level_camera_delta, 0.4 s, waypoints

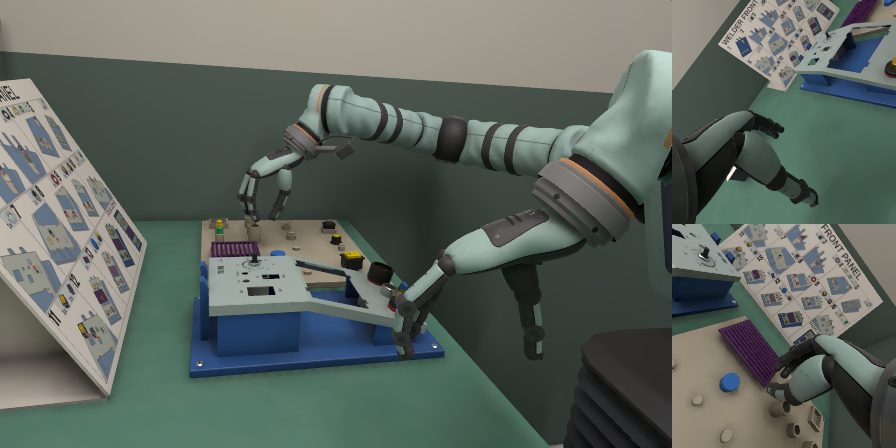R -101 226 771, -8 100 -1, -92 -8 -38, 16, tips 13 26 104, 20 54 106, 5 54 105. L 114 190 333, 0 100 0, 100 0 -2, 81, tips 13 10 103, 17 -88 105, 3 -88 105. Base. Camera 294, 2 29 96, 100 -7 0

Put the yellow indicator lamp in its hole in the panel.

R411507576501517491502t500499500i500500500m500501500 L500500500t500501500i500500500m500500500
